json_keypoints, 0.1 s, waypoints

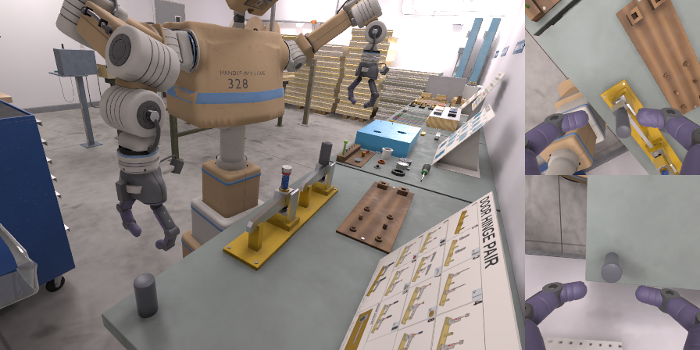R 416 -519 976, -1 0 -100, 97 24 0, 47, tips 0 -34 133, 0 30 130. L 356 289 1141, 0 0 -100, 93 -36 0, 46, tips 0 32 130, 0 -31 131. Base. Camera 829 -672 1311, -63 65 -42, 69 72 8
{"right": {"points": [416.4, -519.5, 1096.4, 383.2, -527.3, 976.5, 448.4, -511.0, 976.2], "thumb": [0.0, -33.6, 132.7], "index": [0.0, 30.2, 130.2]}, "left": {"points": [356.1, 288.8, 1260.5, 386.5, 276.7, 1140.5, 324.8, 300.5, 1140.6], "thumb": [0.0, 31.6, 129.8], "index": [0.0, -31.1, 130.6]}, "base": [0.0, 0.0, 0.000]}

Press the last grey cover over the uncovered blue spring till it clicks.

{"right": {"points": [420.0, -533.6, 1068.8, 386.8, -541.1, 948.9, 452.4, -526.5, 948.7], "thumb": [0.0, -32.3, 130.3], "index": [0.0, 31.2, 130.8]}, "left": {"points": [356.2, 289.5, 1259.8, 386.5, 277.2, 1139.5, 323.6, 301.6, 1140.1], "index": [0.0, -31.9, 130.7]}}
